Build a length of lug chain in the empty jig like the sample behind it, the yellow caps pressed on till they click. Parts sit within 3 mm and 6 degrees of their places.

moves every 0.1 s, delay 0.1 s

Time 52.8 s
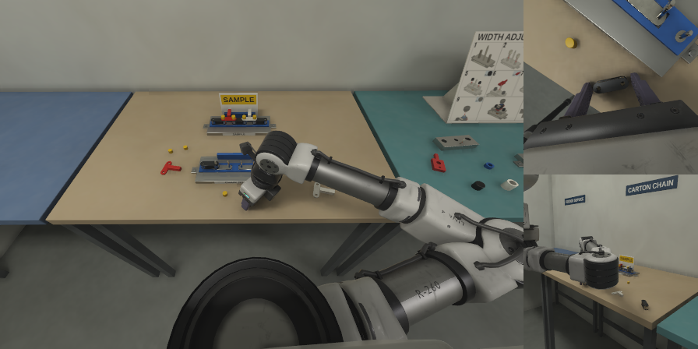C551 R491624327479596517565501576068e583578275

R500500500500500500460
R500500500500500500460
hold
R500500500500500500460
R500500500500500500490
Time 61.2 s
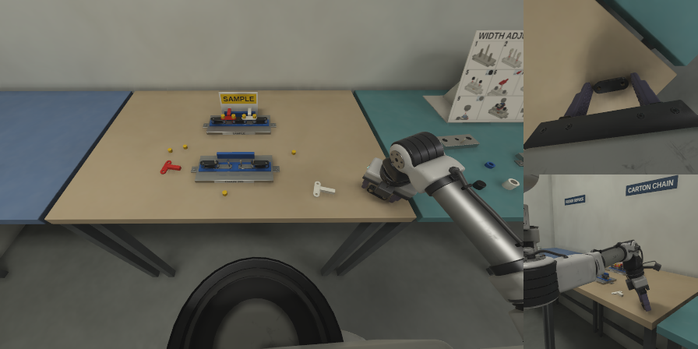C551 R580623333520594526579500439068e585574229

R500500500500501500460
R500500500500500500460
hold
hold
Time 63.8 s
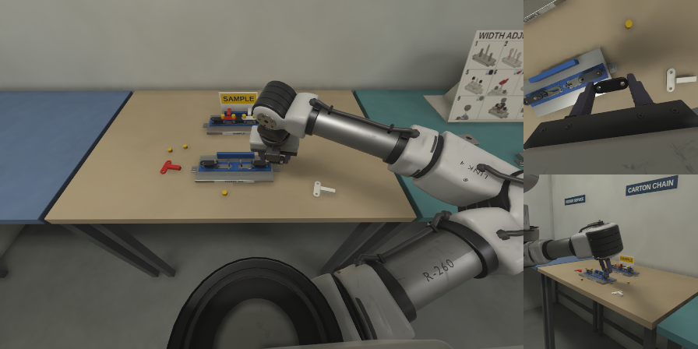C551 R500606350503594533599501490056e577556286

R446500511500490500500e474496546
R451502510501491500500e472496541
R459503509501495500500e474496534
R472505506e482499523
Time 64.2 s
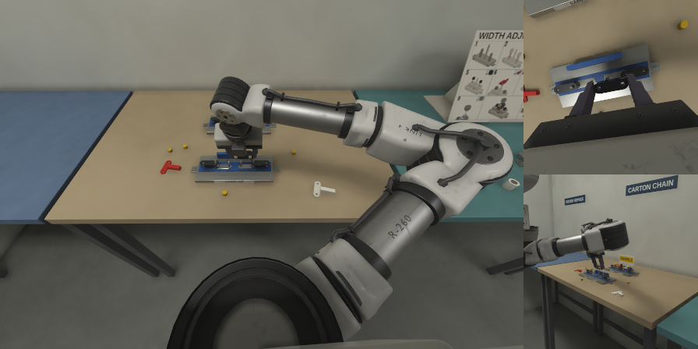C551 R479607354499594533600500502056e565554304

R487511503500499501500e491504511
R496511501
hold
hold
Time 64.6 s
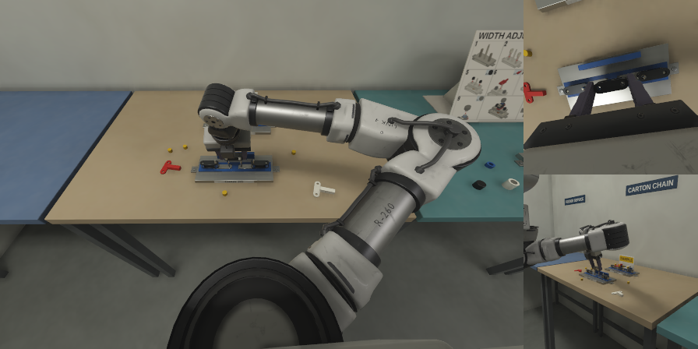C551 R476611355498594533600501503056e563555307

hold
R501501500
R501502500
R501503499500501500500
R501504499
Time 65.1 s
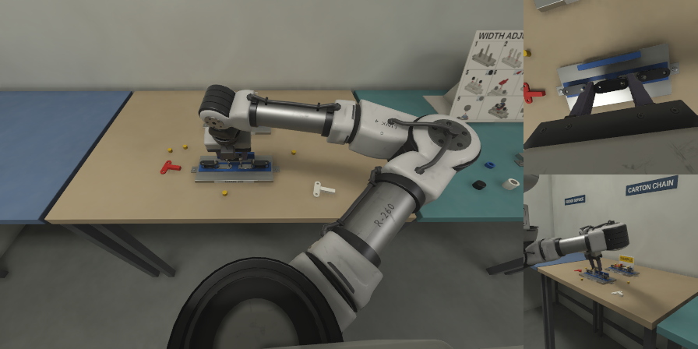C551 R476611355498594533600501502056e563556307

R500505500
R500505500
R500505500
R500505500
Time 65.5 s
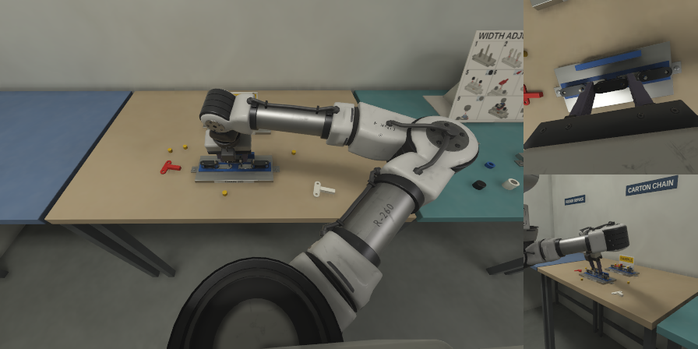C551 R476613355498594533600501502056e563557307

R500505500
R500505500
R500505500
R500505500
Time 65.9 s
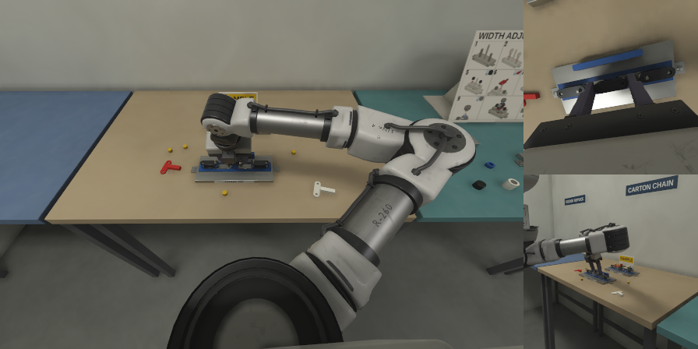C551 R476616355498594533600502502056e563558307

R500505500
R500505500
R500504500
R501504500
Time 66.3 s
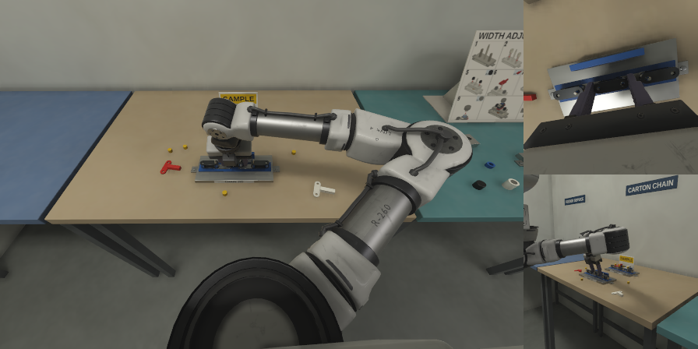C551 R476618355498594533600501502056e563559308

R501504500
hold
R500501500500500499500
hold
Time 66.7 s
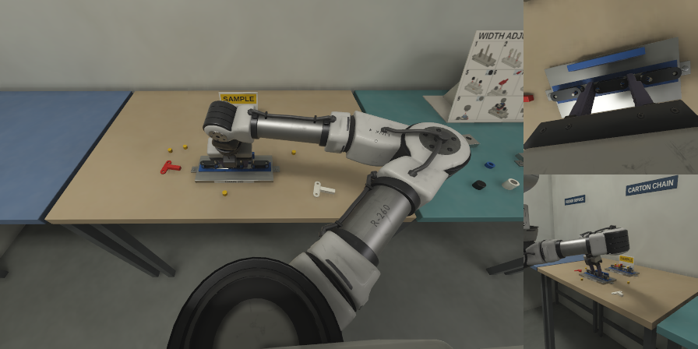C551 R476619355498594534600501502056e563560308

hold
R500501500500500501512
hold
hold
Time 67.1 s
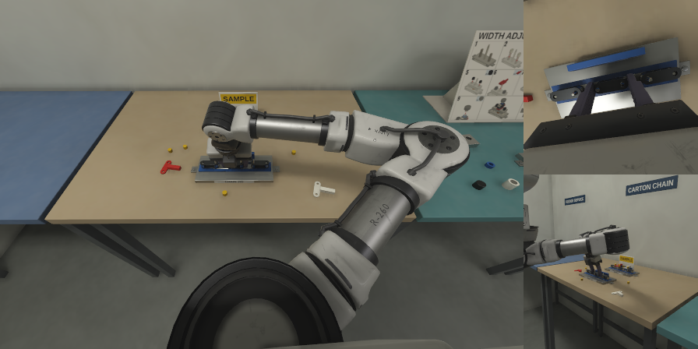C551 R476619355498594534600501502056e563560308

hold
hold
hold
R500494500
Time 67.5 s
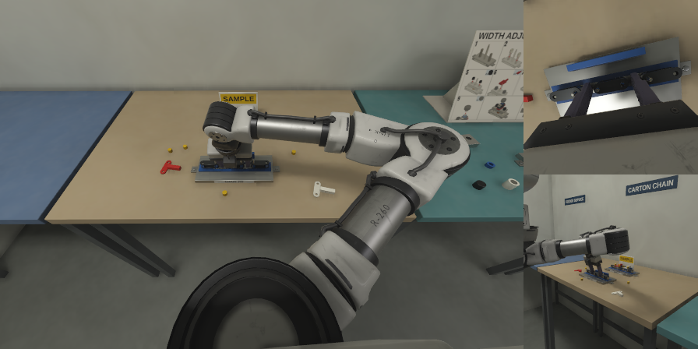C551 R476619355498594534600501502068e564560308

R500485500
R501476500500501500500
R503470499500502500500e499482495
R512471496500508500500
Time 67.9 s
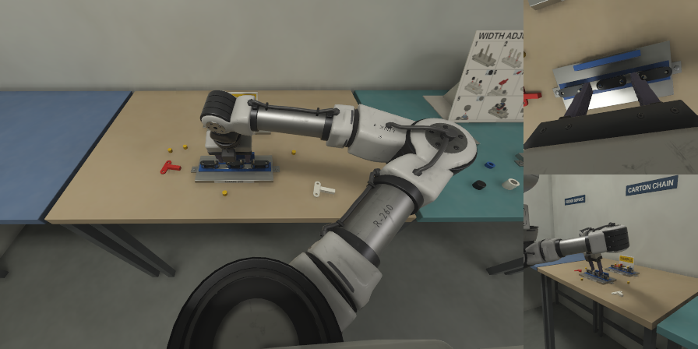C551 R477610355499594534600501500068e564555306

R524479492499517500500
R534488489499525500500
R538493488499529500500e512488478
R539496488499531500500e511488478
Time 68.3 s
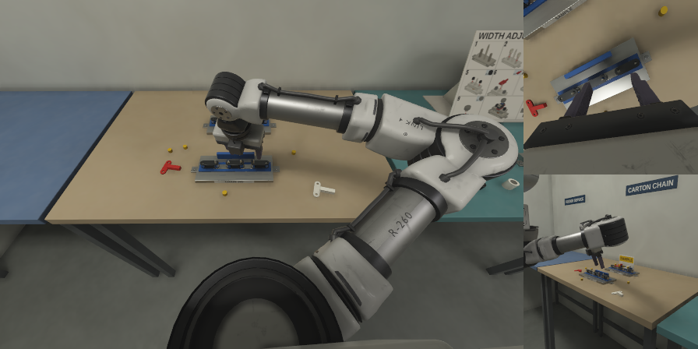C551 R490604351510595531595501467068e568550298

R539499487499531500500e511491478
R539501487499531499500e510492479
R539501487499531499500e510493478
R539500488499531500500e510495477
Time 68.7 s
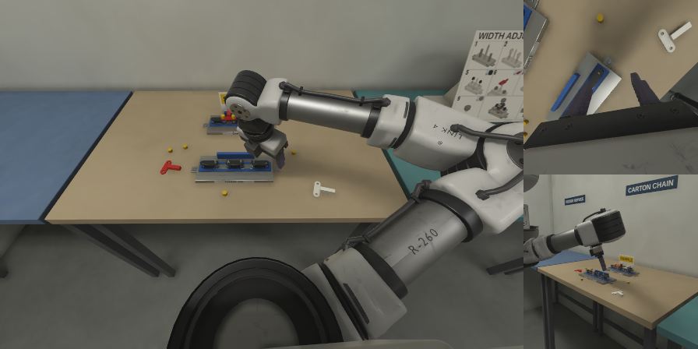C551 R507603345523595522570500428068e573546288

R539499488499531500500e511495476
R539500488499531500500e509495477
R539500488500531500500e508496476
R539502488500531500500e508498476
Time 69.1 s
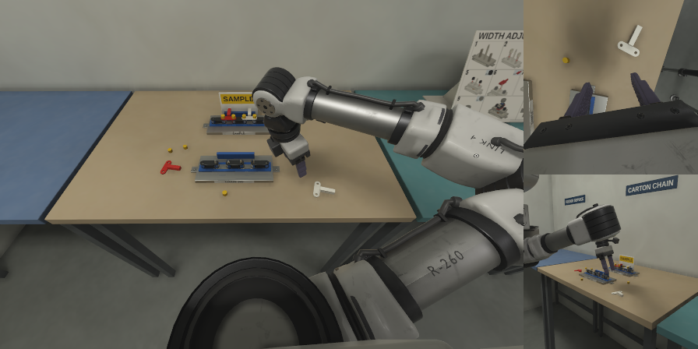C551 R524603340529595509530500404068e577545278

R539504487499530500500e508499476
R537509488499529500500e508503479
R534516489500526500500e507506481
R526520492500519500500
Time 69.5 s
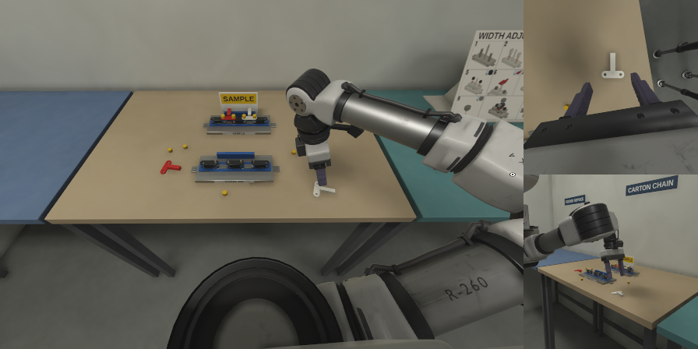C551 R540607335530595495487499401068e580546269

R513519496500509500500
R504514499500503500500
hold
R500501500
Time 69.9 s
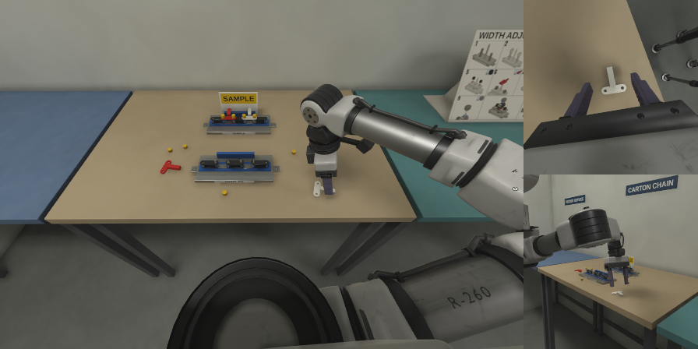C551 R543613334529595493478499402068e582549267

hold
hold
R501508500500501500460
R501516500500502499460
R501519501500501500460
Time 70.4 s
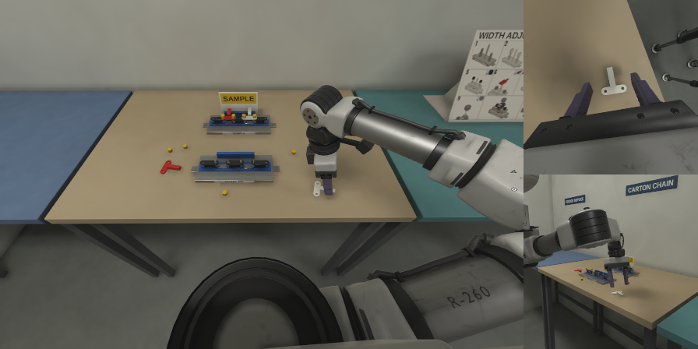C551 R543615334529595492477499403068e582550268

R500517501500501500460e501505503
R500514500500501500473
R500511499
R500506500
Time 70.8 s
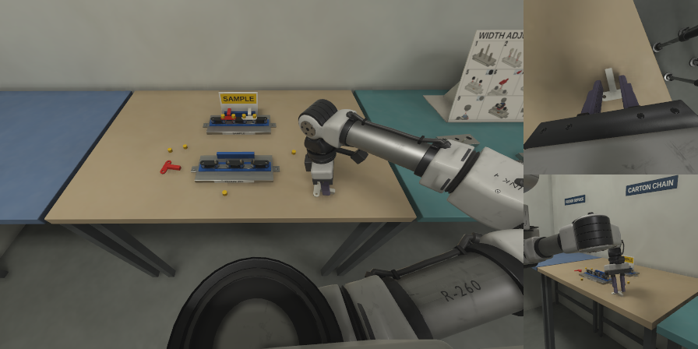C551 R543622334529595492476499403026e582553269

hold
R500500500
hold
hold
hold
R500500500500500500476
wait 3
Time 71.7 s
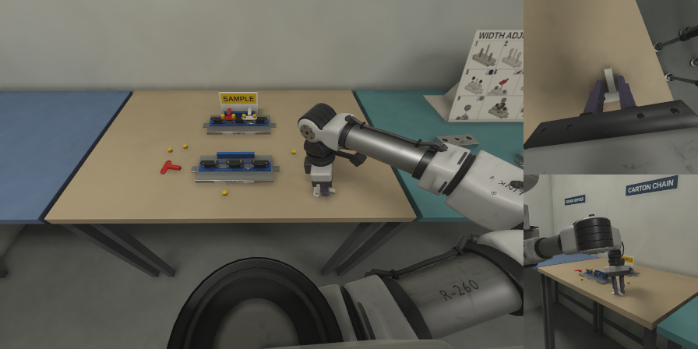C551 R543623334529595492476499403024e582553269

hold
hold
hold
hold
R500495500
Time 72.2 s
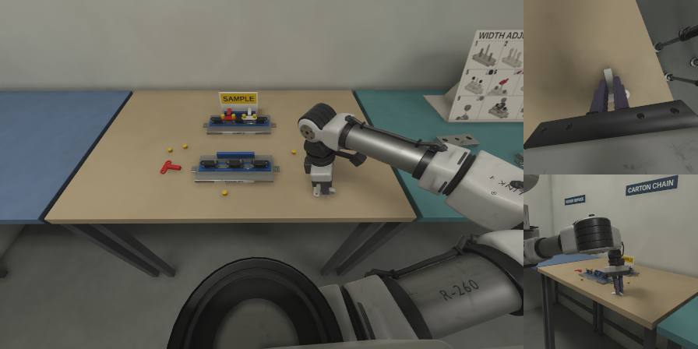C551 R543623334529595492476499403011e582553269

R500486500
R497476501500496500500
R491468504500488500500
R484469508500480500500e495485504
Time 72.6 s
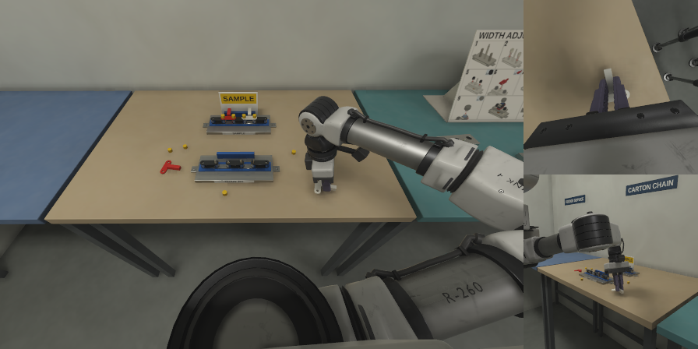C551 R542616335529595494480499402011e582549268

R476476512500474500500e495490510
R471485514500470500500e494495515
R468492515500469500500e494499518
R467496515500469501500e495502518
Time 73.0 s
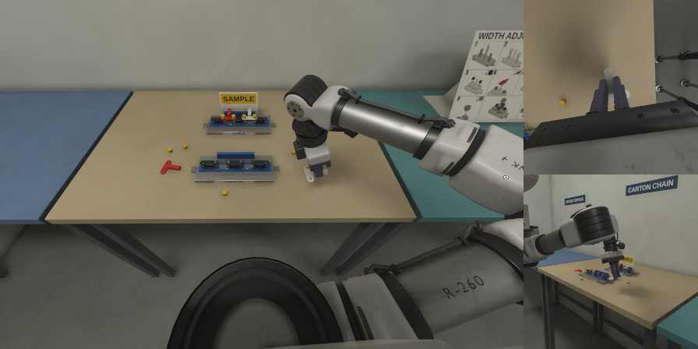C551 R530606340529595507526499403011e579546274

R467499516500469501500
R467500516500469501500
R466500515500469500500
R466500515501469500500e493505519
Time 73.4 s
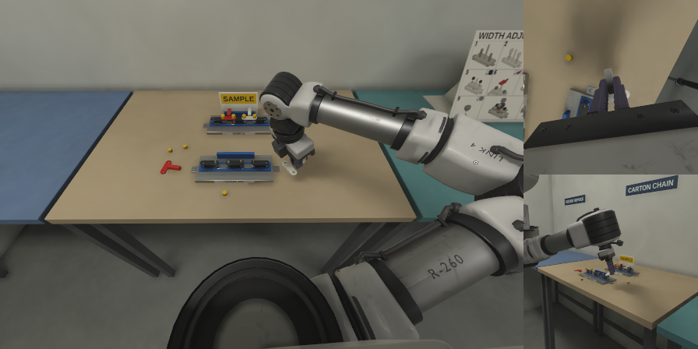C551 R518606346523596518562499422011e577549283

R466500516501469501500e493505518
R467500516500470501500e493508519
R468501516500470501500e492509519
R467501515500469500500
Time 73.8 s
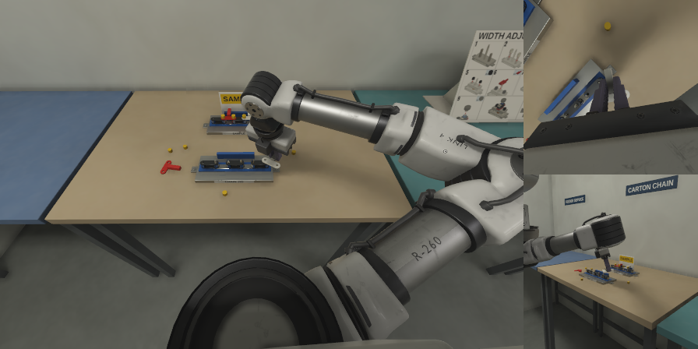C551 R503606353512596527590500457011e573552292

R467501515500470500500
R469502515501475501500
R473504513501483501500
R480507509500491500500
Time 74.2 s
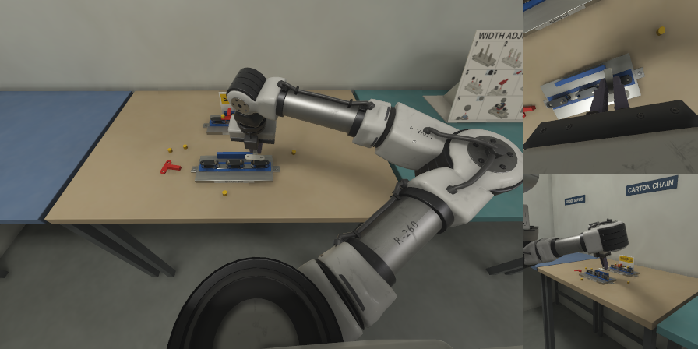C551 R489607359500595530600501496011e569556300

R491511504e495503508
R498510501e500501501
hold
hold
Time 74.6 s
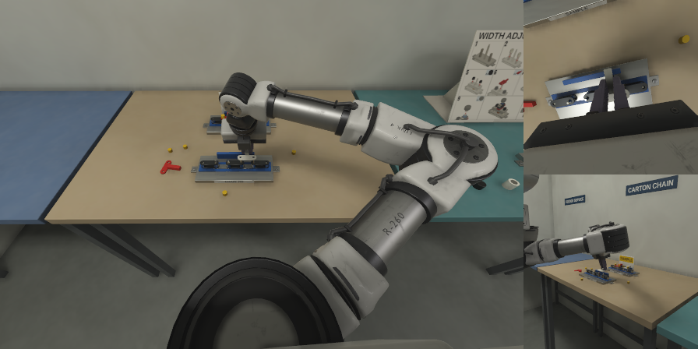C551 R485611361499595530600501501011e567557303

hold
R500501500
R500503500
R500505500
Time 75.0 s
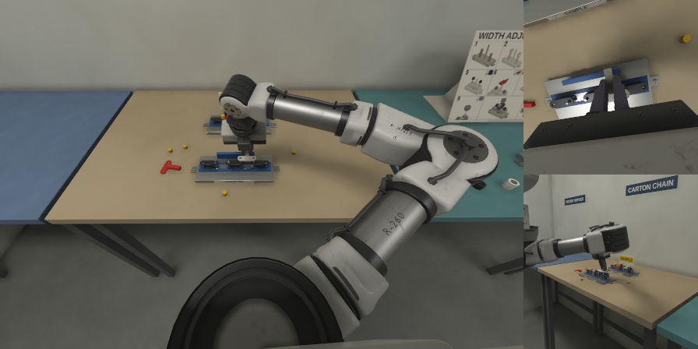C551 R485611361499595530600501501011e567557303

R500505500
R500505500
R500505500
R500505500
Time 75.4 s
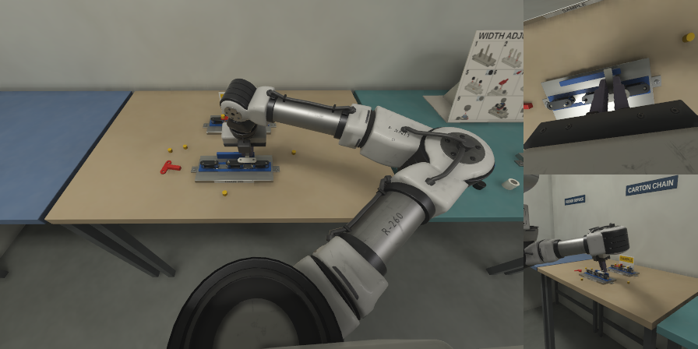C551 R485613361499595530600501501011e567559303

R500505500
R500504500
hold
R500501500500499500500
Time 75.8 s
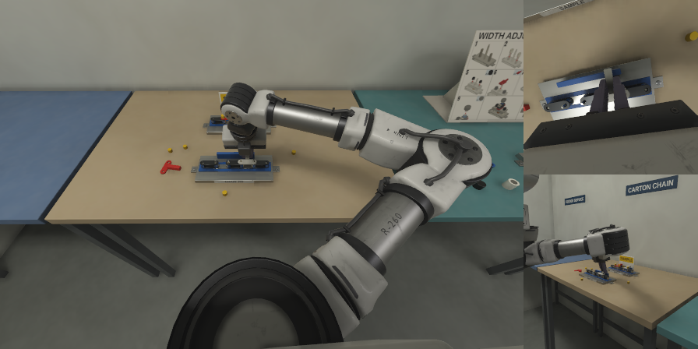C551 R485615361499595530600501501011e567559303

hold
hold
R500501500500500500513
hold
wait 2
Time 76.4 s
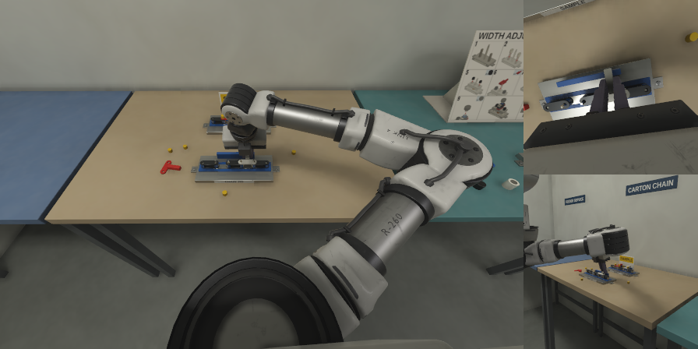C551 R486615361499595531600501502011e568559303

hold
hold
R500495500
R499486500500501500500
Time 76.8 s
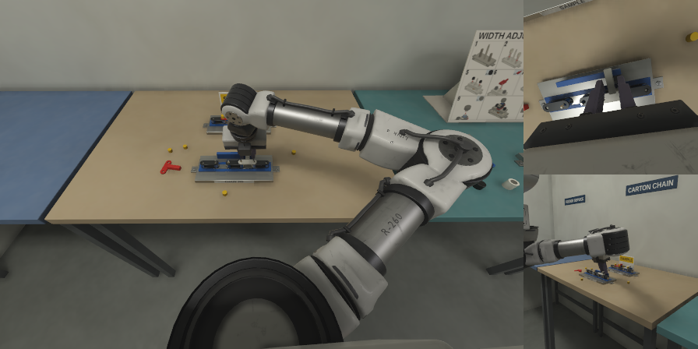C551 R486614361499595530600501502024e568559303

R493479499499506500500
R482476499497515500500e481479517
R472480499496522501500e469477526
R466487498495527501500e463480530
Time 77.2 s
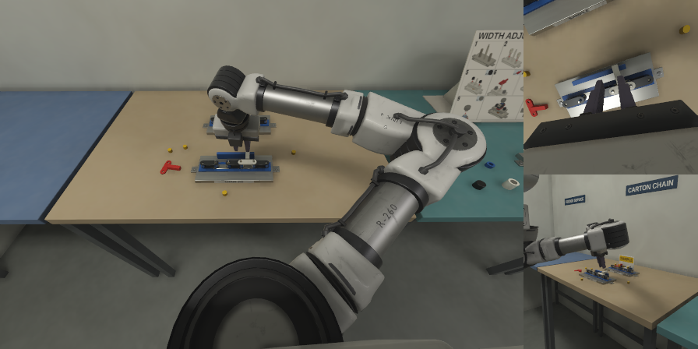C551 R479605360504596526598501482024e560552309

R464493498495530502500e461484529
R463496498495531502500
R463498497495530503500
R463500497496530504500
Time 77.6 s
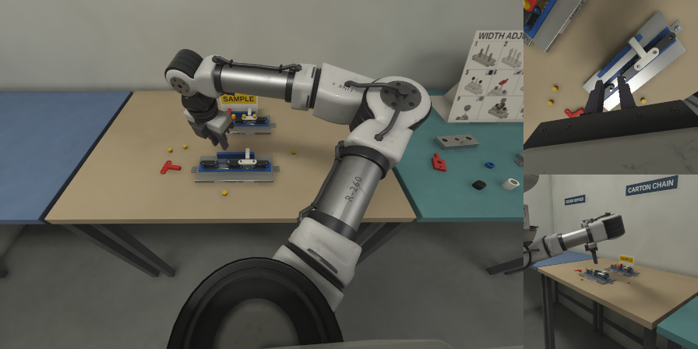C551 R463603359510598515581500441024e543547321

R464500498497530504500e465497518
R463500498497530504500e467496515
R463500497497531505500e469498513
R463501497497531506500e472500511
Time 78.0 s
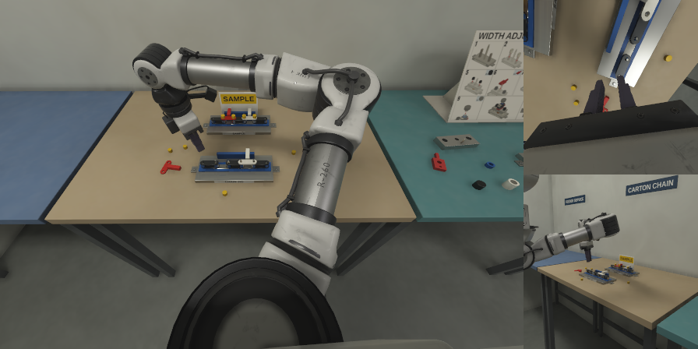C551 R447604358509599505547500412024e529546328

R463503498498530506500e474501509
R464505498499530505500e475502508
R466510498500529505500e478503507
R470517498500526505500
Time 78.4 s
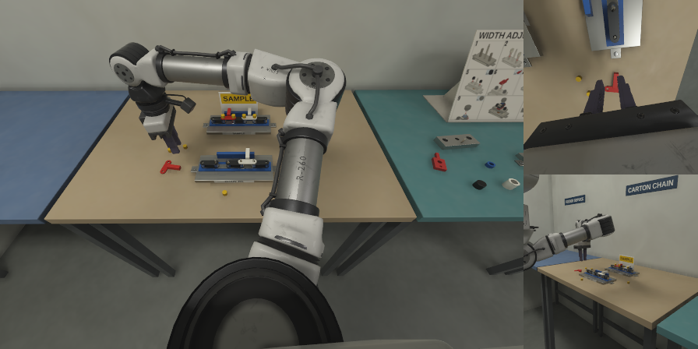C551 R432606356503600500504500400024e518546332

R478521499500519504500
R489520500500510502500
R497514500
R500506500500501501500
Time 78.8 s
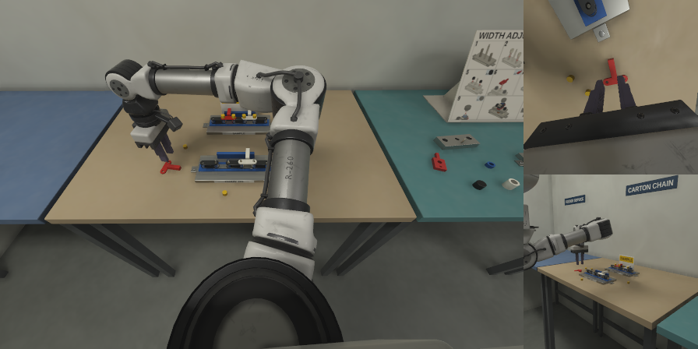C551 R426614356499600499485499401024e514551334

R500501500
R500500500
hold
R501504498
R503511496e504499499
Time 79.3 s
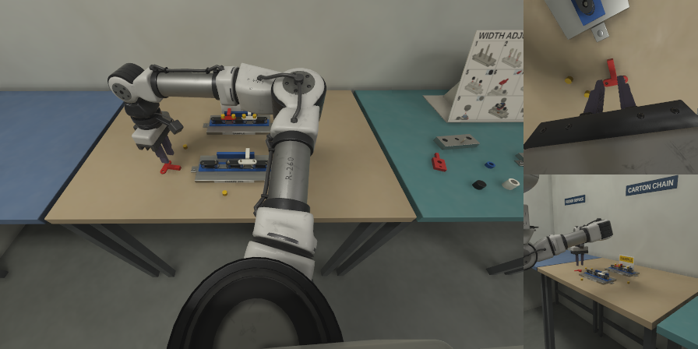C551 R426615356499600499485499401024e515551334

R504516495e504503500
R503517497
R501516499500501500500
R500513501
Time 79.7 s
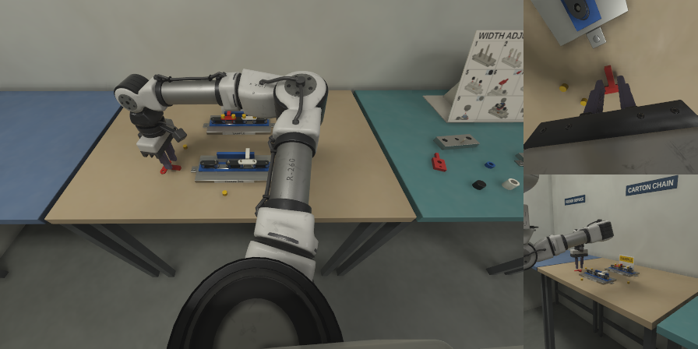C551 R427621354499600499485499401024e516554334

R500508500
R500504500
R500501500
hold
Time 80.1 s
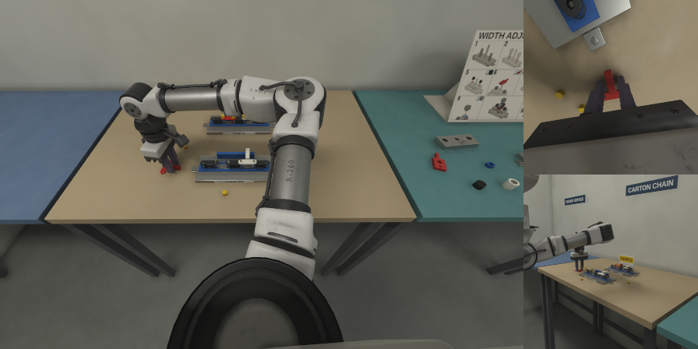C551 R427624354499600499484499401024e516555335

hold
R500500500500500500476
hold
hold
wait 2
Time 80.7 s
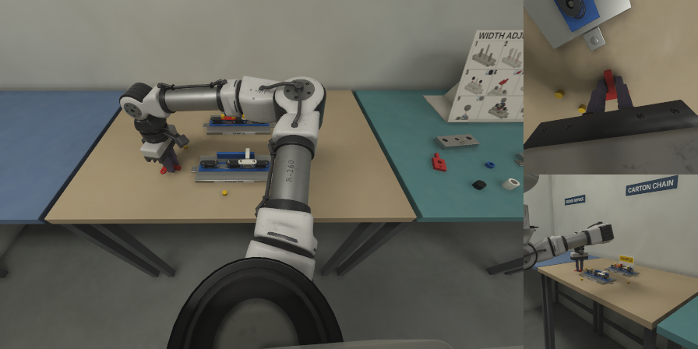C551 R427624354499600499484499401011e516555335

hold
R500494500
R500485500
R502477500500493500500e501488497
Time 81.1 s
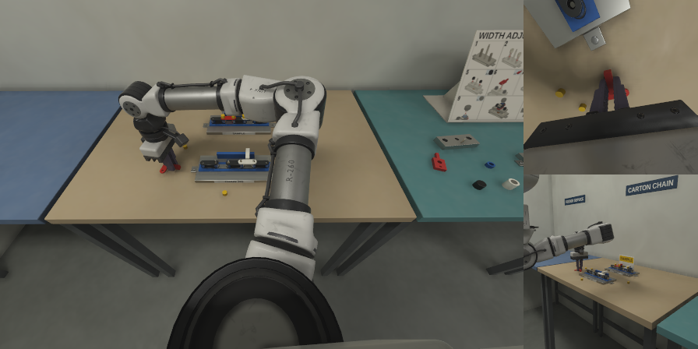C551 R427621354499600499484499401011e516554334

R506472500500483500500e506486495
R512473501500475500500
R517479502500470500500
R521486503500468500500
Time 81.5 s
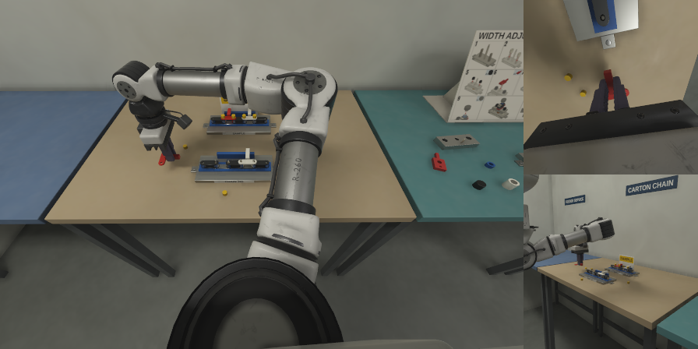C551 R432610355499600499518499402011e520551332

R524491504500468500500e520501494
R525494504501468500500e521501493
R526496504501468499500e520504494
R526498503500468499500e521508494
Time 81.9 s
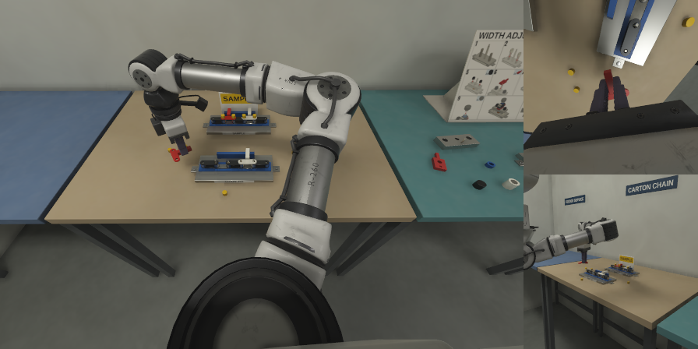C551 R442607357499600500561501421011e529552330

R526500503500468500500e521508493
R526501504500468500500e521508492
R526500504500468500500e520508492
R526501504500469500500e519509492
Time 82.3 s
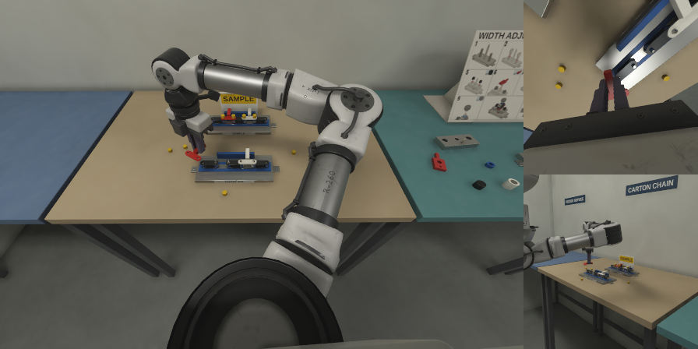C551 R453607358499600500591501458011e539556326

R526501504500469500500e519509491
R524502503500473500500e517507491
R523504503500479499500
R517507502500487499500
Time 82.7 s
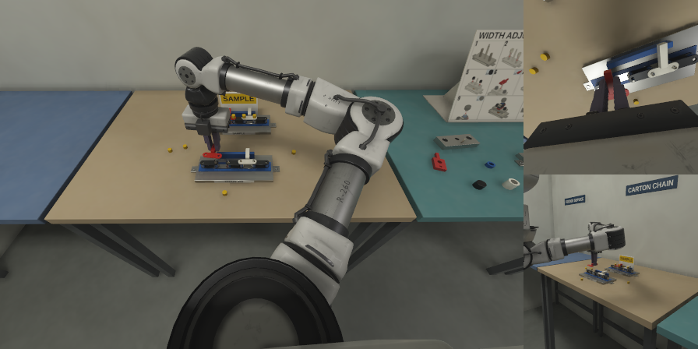C551 R464608360499600499600501496011e546559322

R508511501
R502511500500499500500
hold
hold
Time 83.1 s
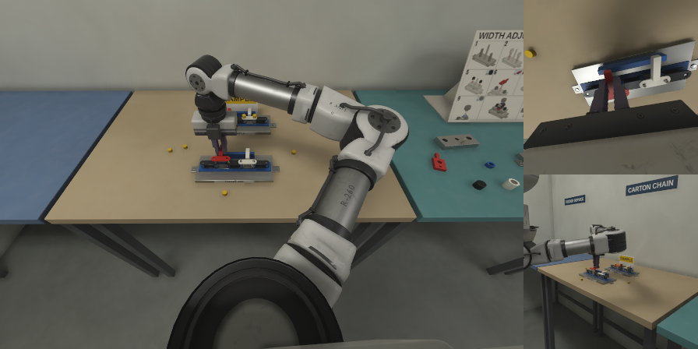C551 R466612360499600499600501501011e548561322

hold
R500501500500499500500
R500503500
R501504500
R500504500
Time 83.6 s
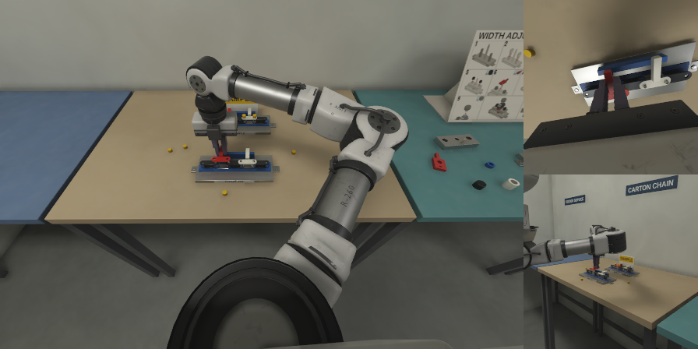C551 R466612360499600499600501502011e548562322

R500505500
R500505500
R500505500
R500505500
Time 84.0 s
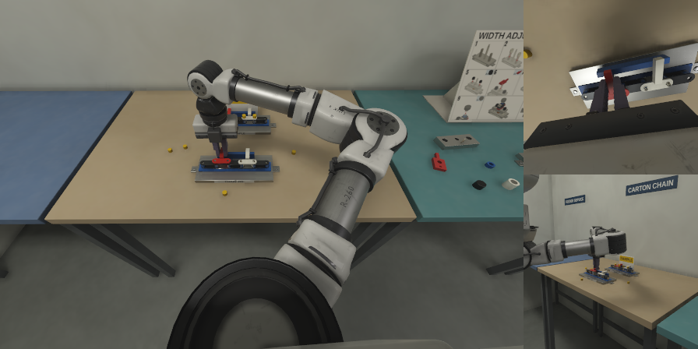C551 R466614360499600499600501502011e548563322

R500504500
hold
hold
R500500500
hold
hold
hold
R500500500500500500513
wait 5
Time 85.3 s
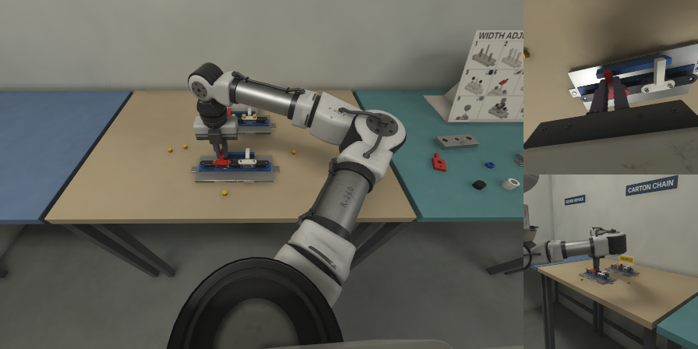C551 R466615360499600499600501502011e548564322

hold
hold
R500497500
R499488500
